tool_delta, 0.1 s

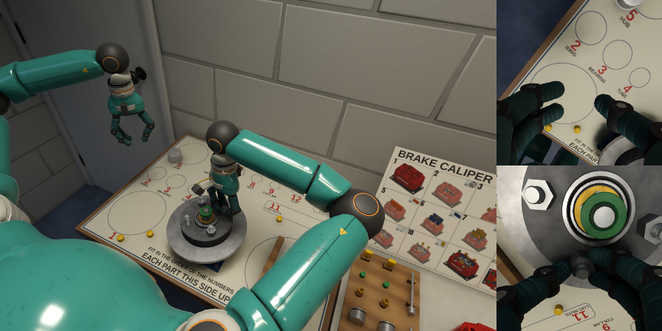R -35 579 461, 1 100 -1, -63 1 77, 14, tips 0 -15 145, 12 17 146, -12 15 146. L -308 498 650, 0 100 0, 97 0 23, 27, tips 0 23 145, 12 -21 146, -12 -22 146. Base. Camera 710, 3 67 74, 100 -5 0

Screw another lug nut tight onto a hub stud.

R501501500500500559487t500507498i500493498m500496499 L500500500500500500499t500500500i500501500m500501500 B500500500
